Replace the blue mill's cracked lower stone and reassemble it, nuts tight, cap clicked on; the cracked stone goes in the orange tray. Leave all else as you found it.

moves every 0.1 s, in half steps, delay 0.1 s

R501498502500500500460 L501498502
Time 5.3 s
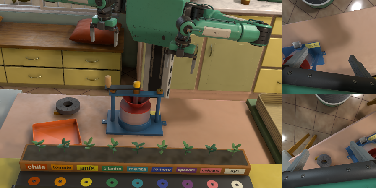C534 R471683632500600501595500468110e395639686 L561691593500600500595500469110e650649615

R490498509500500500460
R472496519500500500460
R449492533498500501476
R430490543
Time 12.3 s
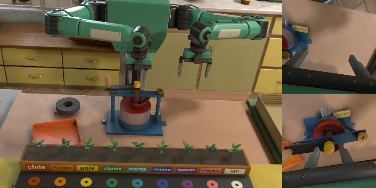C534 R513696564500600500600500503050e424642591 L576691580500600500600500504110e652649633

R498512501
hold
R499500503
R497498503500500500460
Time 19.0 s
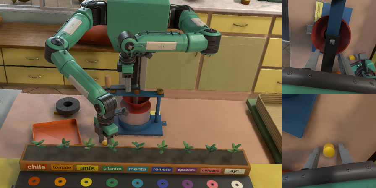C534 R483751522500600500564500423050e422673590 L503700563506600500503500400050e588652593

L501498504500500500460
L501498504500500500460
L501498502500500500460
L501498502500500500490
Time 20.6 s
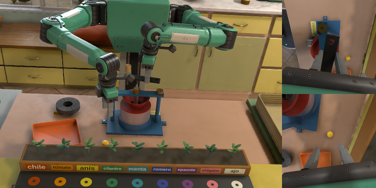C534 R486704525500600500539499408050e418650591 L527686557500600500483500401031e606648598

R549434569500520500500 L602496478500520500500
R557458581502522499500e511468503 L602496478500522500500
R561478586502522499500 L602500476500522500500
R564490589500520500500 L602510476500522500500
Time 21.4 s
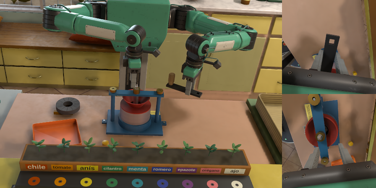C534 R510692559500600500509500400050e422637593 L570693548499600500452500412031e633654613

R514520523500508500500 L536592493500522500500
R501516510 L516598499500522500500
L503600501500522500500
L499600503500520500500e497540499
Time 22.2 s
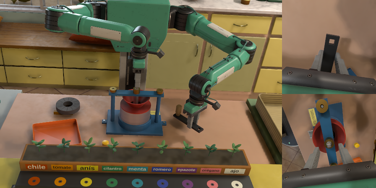C534 R513695564500600500504500400050e424638592 L578738546500600500427500432031e638673617

L497552503500512500500
L499532503
L499520503
hold
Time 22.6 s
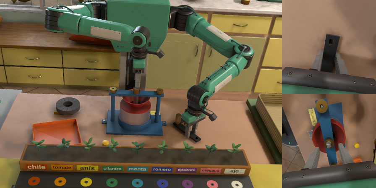C534 R513695564500600500504500400050e424638592 L578748546500600500422500438031e637680617

hold
R499512503 L499498503500500500500
R499526503 L499498503500500500520
R499534503
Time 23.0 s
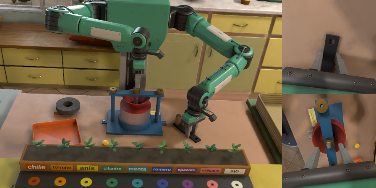C534 R513697564500600500504500400050e424638592 L578750546500600500422500438031e637680617

R498536501
R498532501
R497526503
R497514503
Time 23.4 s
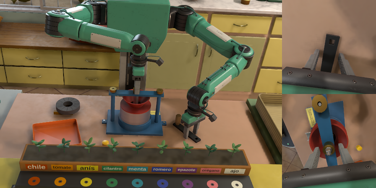C534 R513705564500600500504500400050e424642591 L578750546500600500422500437051e637680617

R499506503
hold
hold
R499498503499500498460
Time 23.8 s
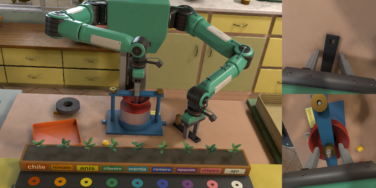C534 R513707564500600500504500400050e424643591 L578750546500600500422500437051e637680617

R499498503499500498460
R498498501500500500461
hold
R499494503 L498494501
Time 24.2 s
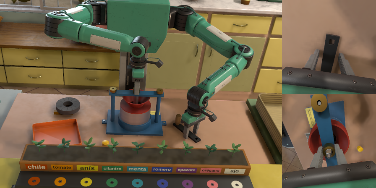C534 R513707564500600500504500400030e424644591 L578750546500600500422500437051e637680617

R499482503 L498478501e496488495
R497466503 L499458503e501478497
R497456503 L499436503500502500500e501472496
R497452503 L499422503500508500500e501468496
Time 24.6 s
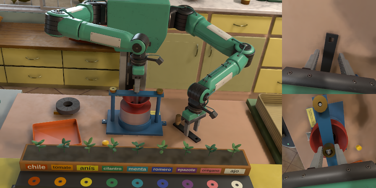C534 R513702564500600500504500400030e424642591 L578744546500600500422500438051e638677617

R495446504500502500500 L498416501500520500500
R487442506500506500500 L499416503500530500500
R461448515500512500500e468470518 L499416503500534500500
R433460525500516500500 L497416503500536500500
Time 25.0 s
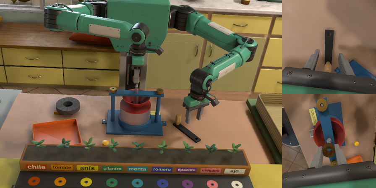C534 R512692564500600500502500400030e423637593 L578728546500600500414500449051e639670617

R408478533500518500500 L487416506500536500500
R394492537500520500500 L480418509500536500500
R392498538500520500500 L469424514499536498500e483464486
R392498538500520500500 L460432521500534500500e481464485
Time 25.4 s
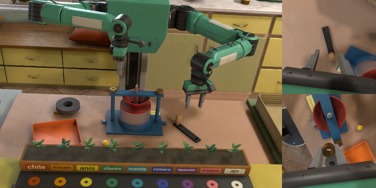C534 R494687570500600499489499401030e405633601 L576710547499600500403499474051e638663616

R392498538502520499500 L448442527500534500500
R393500540503520501500e411512564 L439454532500536500500
R394500537501520502500e417514568 L431468534500536500500
R394498537501520502500e418520574 L429480535500536500500
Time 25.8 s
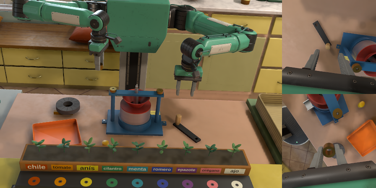C534 R468687579500600500472500404030e384636614 L563697553500600500400500504051e634657613

R395500539500520500500e423524581 L428490537502536499500
R395500539500520500500 L428496537502534499500
R394498537501520502500 L430502537501534502500
R394498537501520502500 L435508533501532502500
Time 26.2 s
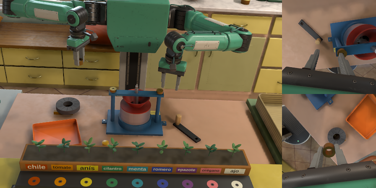C534 R444687587501600499458500409030e366641632 L547695560501600500405500530051e627655608

R397504539501520502500 L457516524500522500500
R399514538501520502500 L481518512500512500500
R406532534501520502500 L495512506
R417552530500520500500
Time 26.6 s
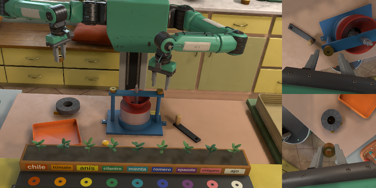C534 R422690594500600500445500417030e354651652 L538699564500600500410500544051e621657604

R434576525500520500500
R454592519501520502500
R476602510501520502500
R493606504500520500500
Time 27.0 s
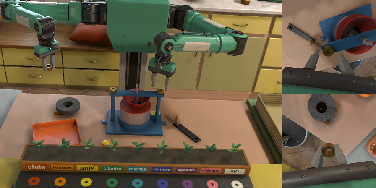C534 R409705598500600500434500425030e348661669 L538699564500600500410500544051e621657604

R499608503498520501500
R501608502498520501500
R503606501500520500500e503504482
R502600499500518500500e502502474
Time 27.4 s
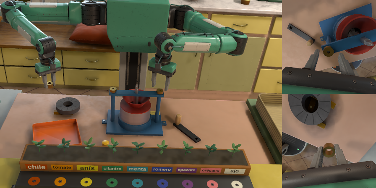C534 R408732599500600500422500438030e348664670 L538699564500600500410500544051e621657604

R503582501498514501500e502504479
R503560501498510501500e503506482
R503536501e502504485
R501520502500502500500e501502489
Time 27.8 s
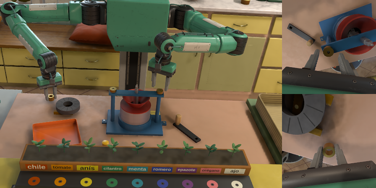C534 R408749599500600500416500445030e349665666 L538699564500600501410500544051e621657604

R501508502e500500494
Re500500494
hold
hold
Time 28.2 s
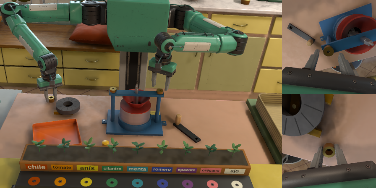C534 R408750599500600500416500446030e349665665 L539699564500600500410500544051e621657604

R501502502
R503500501500500500520
hold
hold
R501496502
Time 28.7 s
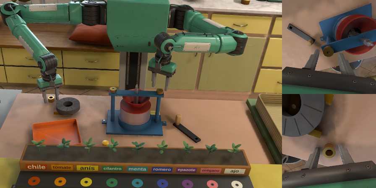C534 R408751599500600500416500446050e349665665 L538699564500600501410500544051e621657604

R501492502
R501478502
R501458502498502501500
R503430501498510501500
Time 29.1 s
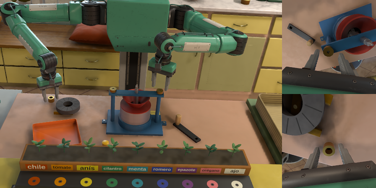C534 R408748599500600500416500446050e349665665 L538699564500600501410500544051e621657604

R503408503500518500500
R501396502500522500500
R503394501500524500500
R508394500500526500500
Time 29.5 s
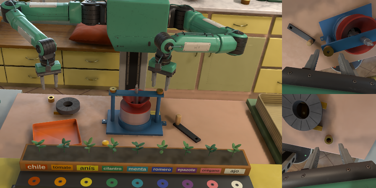C534 R408728599500600499409500458050e348664670 L538699564500600501410500544051e621657604

R518396497502526499500
R534402487502524499500e510470457
R550412478500524500500e516460436
R568430470500526500500e522454422
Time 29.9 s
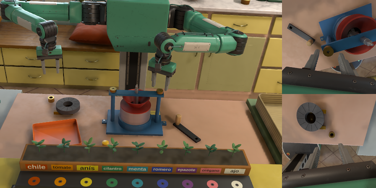C534 R413706596500600500403500476050e349660666 L538699564500600501410500544051e621657604

R583450465500526500500
R592470460500524500500
R596484459500524500500
R598494457500526500500
